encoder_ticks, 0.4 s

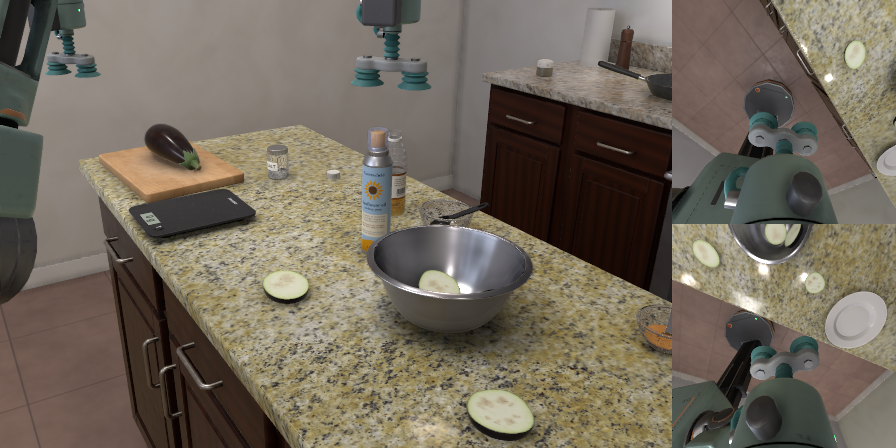R joints 154 -2 -75 95 -70 -63 -5, 371 -516 399, 0 0 -100, 0 -100 0, 40. L joints 152 -8 57 82 53 -66 5, 456 -53 363, 0 0 -100, 0 -100 0, 40. Torso joints 727. Camera -265 -697 540, 86 32 -40, 35 -94 0
3806,2021,1199,3126,1249,1329,1991,40,3781,1953,2694,2984,2650,1292,2101,40,727

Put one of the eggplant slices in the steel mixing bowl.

3761,2032,1184,3151,1284,1382,1970,40,3780,1952,2693,2982,2650,1291,2101,40,727
